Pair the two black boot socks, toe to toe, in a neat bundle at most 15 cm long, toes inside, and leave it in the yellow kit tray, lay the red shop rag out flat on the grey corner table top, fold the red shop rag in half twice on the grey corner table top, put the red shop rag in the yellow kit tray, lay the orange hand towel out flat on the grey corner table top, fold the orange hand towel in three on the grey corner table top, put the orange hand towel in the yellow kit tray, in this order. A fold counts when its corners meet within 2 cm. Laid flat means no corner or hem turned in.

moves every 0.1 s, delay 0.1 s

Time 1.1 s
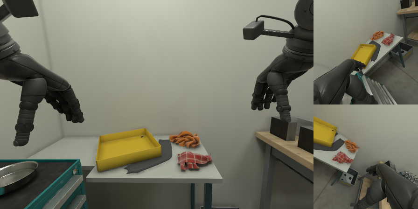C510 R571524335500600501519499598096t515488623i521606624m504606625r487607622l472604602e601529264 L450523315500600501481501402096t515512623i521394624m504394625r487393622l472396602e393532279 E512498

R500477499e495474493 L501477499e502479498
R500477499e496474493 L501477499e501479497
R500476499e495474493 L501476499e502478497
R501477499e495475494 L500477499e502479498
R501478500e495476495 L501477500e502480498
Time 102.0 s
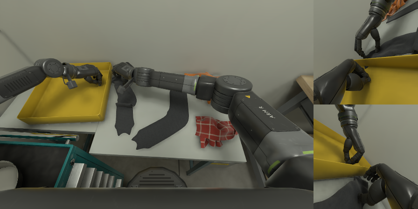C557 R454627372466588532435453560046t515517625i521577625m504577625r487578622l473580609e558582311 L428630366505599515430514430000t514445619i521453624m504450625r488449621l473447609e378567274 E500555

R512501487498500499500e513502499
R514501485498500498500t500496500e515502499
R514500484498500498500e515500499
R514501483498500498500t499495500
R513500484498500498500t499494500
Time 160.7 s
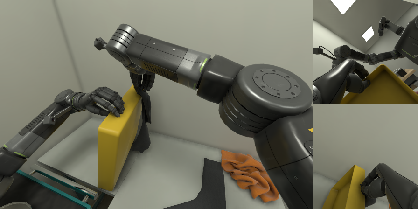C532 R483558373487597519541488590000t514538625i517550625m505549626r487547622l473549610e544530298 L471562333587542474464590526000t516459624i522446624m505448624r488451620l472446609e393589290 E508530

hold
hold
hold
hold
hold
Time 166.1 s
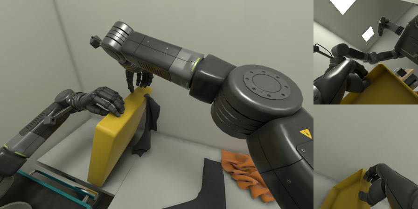C532 R480556373487597518541488590040t515519624i521574625m504574625r488575621l472577609e540530297 L472562333587542474464590527000t516459624i522446624m505448625r488451620l472446609e393589290 E508530

R518495492501498502500e527493502
R523498492501496505500l500503500
R524504492501493509500
R526508493502490513500
R526511493503488515500
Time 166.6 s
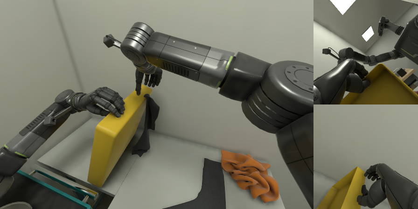C532 R489556371478596519536489593060t515509624i521584625m504584625r487585621l473586609e556529299 L472562333587542474464590527000t516459624i522446624m505448625r488451620l472446609e393590290 E508530

R526512493503487516500
R525513493503487516500
R524513493503488516500e553528493
R523514494504489517500
R519518494504491518500
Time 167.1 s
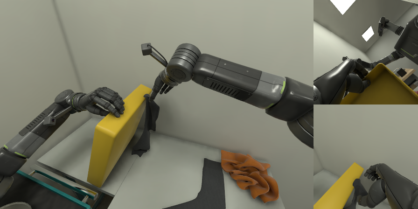C532 R499563368451586517519491598060t515509624i521584625m504584625r488585621l473587609e584541299 L471562333587542474464590527000t516459624i522446624m505448625r488451620l472446609e392590290 E508530

R516522495503494519500
R512525496502496519500
R509524497503498518500
R506520497502498514500
R505513497502499510500
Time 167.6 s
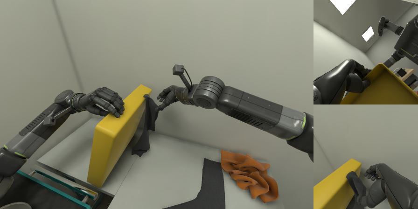C532 R504574367426565516513491599060t515509624i521584625m504584625r487585621l473587609e602562293 L471562333587542474464590527000t516459624i522446624m505448625r488451620l472446609e392590290 E508530

hold
R502502498500500502500
hold
hold
Lt500475489i497516492m500505497
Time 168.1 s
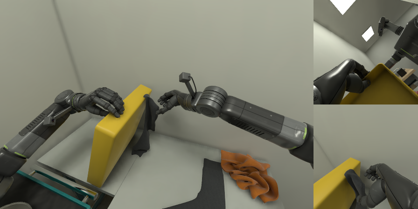C532 R505575367423562516513491599060t515509624i521584625m504584625r487585621l473587609e604565292 L471562333587542474464590527000t516459624i522446624m505448625r488451620l472446609e392590290 E508530

hold
R501499499
R501499500 Li503514494
hold
hold
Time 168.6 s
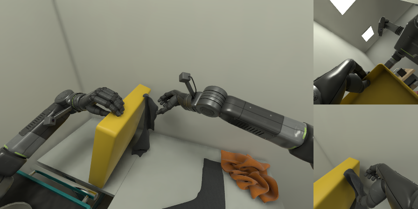C532 R505575367423562516513491599060t515509624i521584625m504584625r487585621l473587609e603565292 L471562333587542474464590527000t515459624i517446623m504448624r488451620l472446609e392590290 E508530

hold
hold
hold
hold
hold
hold
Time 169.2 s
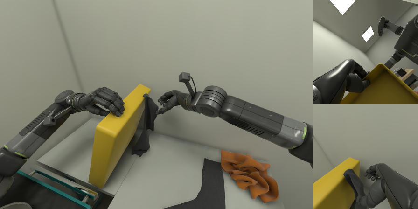C532 R505575367423562516513491599060t515509624i521584625m504584625r488585621l473587609e603565292 L471562333587542474464590527000t516459624i518446624m504448624r488451620l472446609e392590290 E508530

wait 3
R500502499500501501500t500498500i500503500m500503500r500502500l500503500 Lt499476489i501515493e502503501
R498505500500501502500t500495500i500505500m500505500r500505500 L501500499
R494510502501502503500 L501501498e505508501
R490511504501502503500l500502499 L501502499e505509500
R486510505 L501503499e506509501
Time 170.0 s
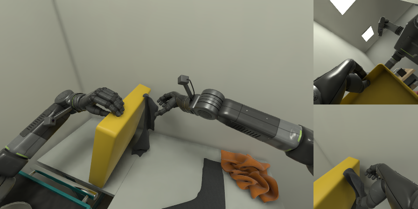C532 R503578368422560517515491598069t515505624i521589625m504589625r487589621l473590609e603567293 L471562333587542474464589527000t515459624i517446623m504448624r488451620l472446609e393591290 E508530

R483507505500501501500 L501503499e505508500
R481503505 L501502499e505507500
R482502505 Le505506501
R486500504
R491500502
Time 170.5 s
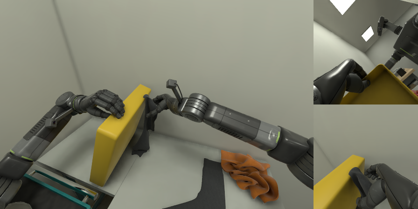C532 R494581371421559518516491598070t515504624i521589625m504589625r487590621l473588610e596570296 L471564333587542474464590527000t515459624i517446623m504448624r488451620l472446609e395595290 E508530

R496499501
hold
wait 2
Rt500507500i500494500m500495500r500495500l499498500
R500498499l499498500 L500499498e504505501
Ri500494500m500495500r500495500l499499499 Li503516492e506508501
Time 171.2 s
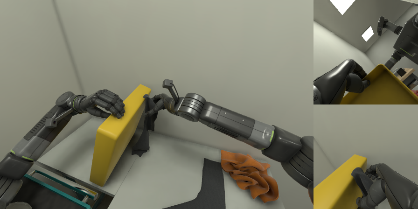C532 R492581372421559518516491598068t515505624i521588625m504588625r487589621l473587610e593570297 L471564333587542474464589527000t515459624i517446623m504448624r488451620l472446609e396595290 E508530

R499498499t500505500i500495500m500495500r500495500l499502499 L501500498
Rt500505500i500494500m500495500r500495500l499503498 L502500499e506507501
R500499499m500495500r500495500l499504498 L501501499e506507501
R500499499t500504500i500495500m500495500r500495500l499508498
Rt500504500i500495500m500495500r500495500
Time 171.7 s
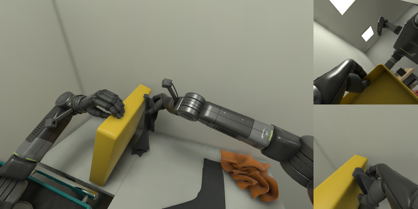C532 R492581372421559518516491598049t515515624i521578625m504580625r488580621l473582611e592570298 L471564333587542475464589527000t515459624i517446623m504448624r488451620l472446609e398598291 E508530

Rt500504500m500495500r500495500
Rt500504500i500496500m500495500r500495500
Rt500503500i500496500m500495500r500495500
Rt500503500i500496500m500495500r500495500
Rt500503500i500496500m500495500r500495500
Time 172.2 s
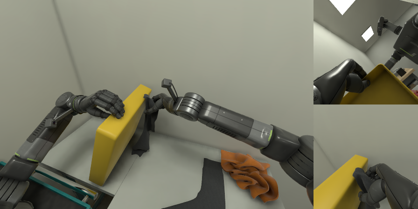C532 R492581372421559518516491598037t515520624i521572625m504572625r488572622l472590609e592570298 L471564333587542474465590527000t515459624i517446623m504447625r488451620l472446609e398599291 E508530

Rt500503500i500496500m500495500r500495500
Rt500503500i500496500m500495500r500495500 Lt499476489i503515493m500506497
Rt500503500i500496500m500495500r500495500
Rt500503500i500496500m500495500r500495500 Lt498476489i501514494
Rt500503500i500496500m500495500r500495500 Li497508496
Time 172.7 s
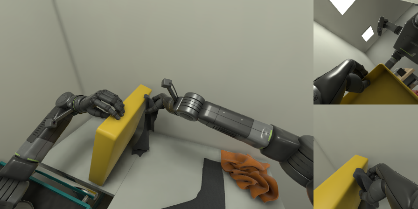C532 R492581372421559518516491598026t515524624i521565625m504564625r488565622l472590609e592570298 L471564333587542474464590527000t517459624i524446624m504448624r488451620l472446609e398599291 E508530

Rt500503500i500496500m500495500r500495500
Rt499504500i500496500m500495500r500495500 Li498510496
Ri500496500m500495500r500495500
Rt500504500i500496500m500495500r500495500 Li498512495m501506497r500503498
Rt500504500i500495500m500495500r500495500
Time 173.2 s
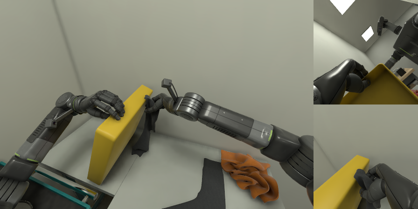C532 R492581372421559518516491598014t515529624i521559625m504556625r488557622l472590609e592570298 L471565333587542474464589527000t516459624i522446624m504448624r488450621l472446609e398599291 E508530

Rt500504500i500495500m500495500r500495500
R501499499t500504500i500495500m500495500r500495500
Rt500504500i500495500m500495500r500495500
Rt500504500i500495500r500496500 Lt497476489i500513494r500502499
Rt500505500i500494499
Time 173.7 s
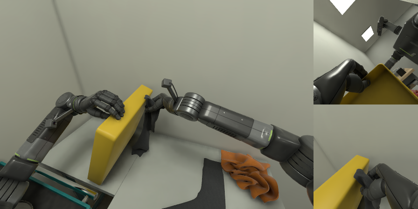C532 R492581372421559518516491598002t515534624i521552626m504549626r488549622l472590609e592570298 L471565333587542474464589527000t516459624i520446624m504448624r487450620l472446609e398599291 E508530

Rt500505500
Rt500507499 Li499512495
Rt500507498m500497499
Rt501514495i499492497m500495497
Rt502521492i498488495m501493496
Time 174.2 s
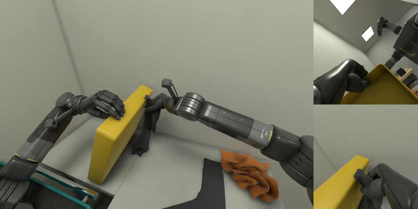C532 R492581372421559518516491598000t515535625i522550625m504549627r488547622l472590609e592570298 L471565333587542474464590527000t516459624i522446624m504448624r487450620l472446609e398599291 E508530

Rt502523491i498488495m501493496
Ri498488495
hold
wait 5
R502497498500500499500
R504495498500499498500e502491500
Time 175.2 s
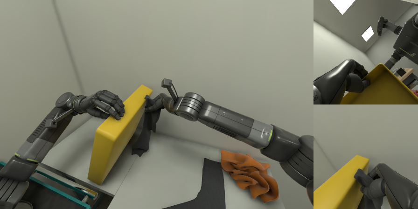C532 R492581372421559518516491598000t515536625i521549625m503548626r488547622l472590609e592570298 L471565333587542474464590527000t516459624i522446624m504448624r487450620l472446609e398599291 E508530

R508492497500498497500e505486499
R511489496500498496500
R513487495499497495500
R512486495499496494500
R511485496499496493500
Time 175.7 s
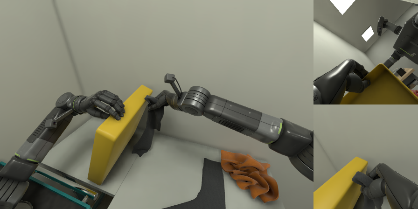C532 R496577371424564515512491599000t515536625i521549625m503548626r488547622l472590609e595565297 L471565333587542474464590527000t516459624i522446624m504448624r487450620l472446609e398599291 E508530

R509484497499496492500
R506482497499495491500
R503481497500495491500
R502480498500495490500
R501481498500495490500
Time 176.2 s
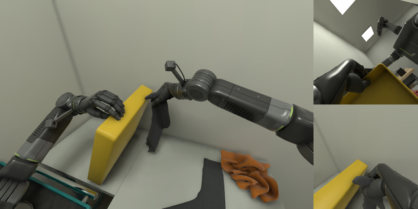C532 R499569370434575509503491600000t515536625i521549625m503548626r488547622l472590609e594554297 L471565333587542474464590527000t516459624i522446624m504448624r487450620l472446609e398599291 E508530

R498482499500495491500
R495484499500496492500
R492485500500497492500
R491486500500497492500
R490488500500497492500
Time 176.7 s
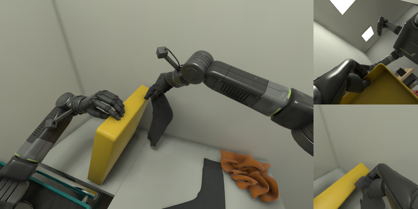C532 R497563370444583505496491600000t515536625i521549625m503548626r488547622l472590609e589548298 L471565333587542474464590527000t516459624i522446624m504448624r487450620l472446609e398599291 E508530

R491489501501498493500e484485502
R490492500501498495500 Lt496476488r501503498
R491494501501499496500
R492496501500499497500
R492495501
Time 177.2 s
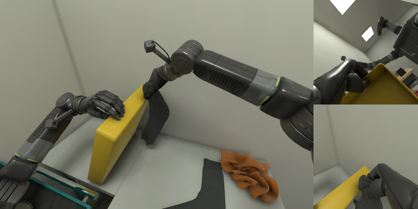C532 R493560371452588504491491599000t515536625i521549625m503548626r488547622l472590609e582542300 L471565333587542474464590527000t516459624i522446624m504448624r487450620l472446609e398599291 E508530

R494496500500500498500
R496497499
R498498499501500499500
hold
hold
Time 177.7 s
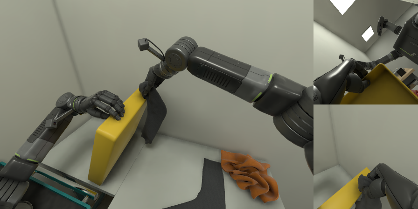C532 R490559371454589504491491599000t515536625i521549625m503548626r488547622l472590609e578540301 L471565333587542474464590527000t516459624i522446624m504448624r487450620l472446609e399599291 E508530

hold
hold
hold
R501498498
hold
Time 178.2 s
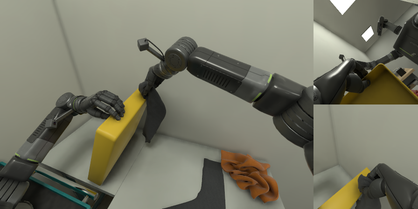C532 R490559371454589504491491599000t515536625i521549625m503548626r488547622l472590609e577540301 L471565333587542474464590527000t516459624i522446624m504448624r487450620l472446609e398599291 E508530

hold
R501499498
hold
hold
hold
hold
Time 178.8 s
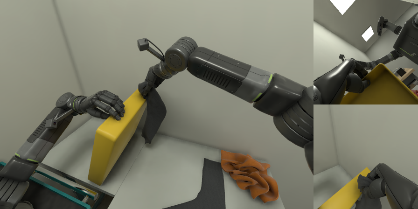C532 R490559371454589504491491599000t515536625i521549625m503548626r488547622l472590609e578540301 L471565333587542474464590527000t516459624i522446624m504448624r487450620l472446609e398599291 E508530

hold
hold
hold
hold
hold
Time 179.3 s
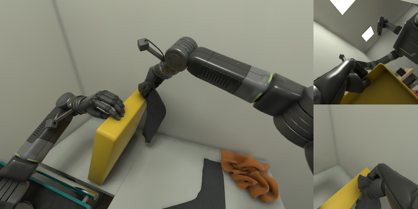C532 R490559371454589504491491599000t515536625i521549625m503548626r488547622l472590609e578540301 L471565333587542474464590527000t516459624i522446624m504448624r487450620l472446609e398599291 E508530

hold
hold
hold
hold
hold
hold
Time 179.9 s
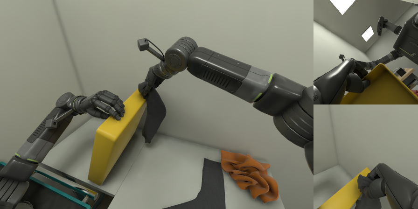C532 R490559371454589504491491599000t515536625i521549625m503548626r488547622l472590609e578540301 L471565333587542474464590527000t516459624i522446624m504448624r487450620l472446609e398599291 E508530

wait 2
R500501499
R500503499
R500504499
R500504499
R500504499
R500504499
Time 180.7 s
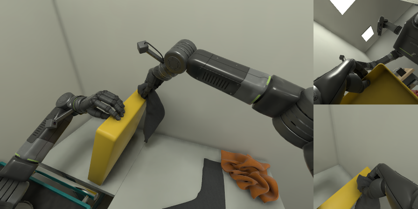C532 R490561371454589504491491599000t515536625i521549625m503548626r488547622l472590609e577541301 L471565333587542474464590527000t516459624i522446624m504448624r487450620l472446609e398599291 E508530

R500503499
hold
hold
hold
hold
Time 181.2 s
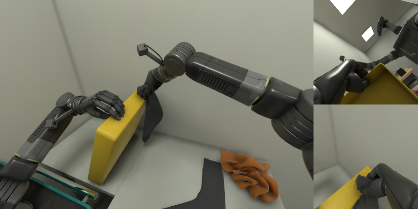C532 R489562371454589504491491599000t515536625i521549625m503548626r488547622l472590609e577542301 L471565333587542474464590527000t516459624i522446624m504448624r487450620l472446609e398599291 E508530

hold
hold
hold
Lt496476489i499513494
hold
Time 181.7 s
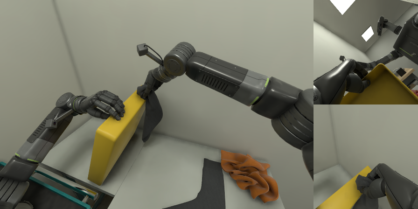C532 R489562371454589504491491599000t515536625i521549625m503548626r488547622l472590609e577542301 L471565333587542474464590527000t516459624i522446624m504448624r487450620l472446609e398599291 E508530

hold
hold
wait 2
R500498499
R498498499
R497497499
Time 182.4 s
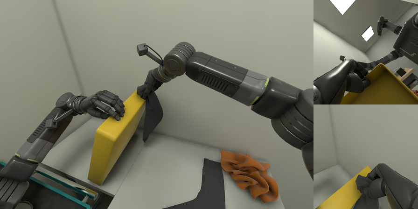C532 R489562371454589504491491599000t515536625i521549625m503548626r488547622l472590609e577542301 L471565333587542474464590527000t516459624i523446624m504448624r487450620l472446609e398599291 E508530

R495496500
R495495500
R495495500
R495496500
R495496500
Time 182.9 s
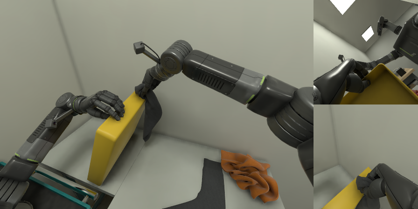C532 R487561372454589504491491599000t515536625i521549625m503548626r488547622l472590609e574541301 L471565333587542474464590527000t516459624i523446624m504448624r487451620l472446609e398599291 E508530

R495496500
R496495500
R495495500
R495495500
R496496500
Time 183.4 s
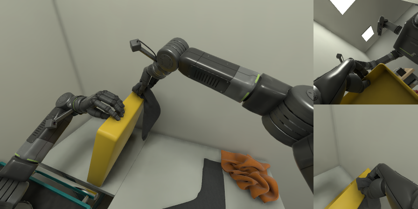C532 R484560372454589504491491599000t515536625i521549625m503548626r488547622l472590609e572541302 L471565333587542474464590527000t516459624i523446624m504448624r487451619l472446609e398599291 E508530

R498497500 Lr501501500
R499498499
hold
hold
hold
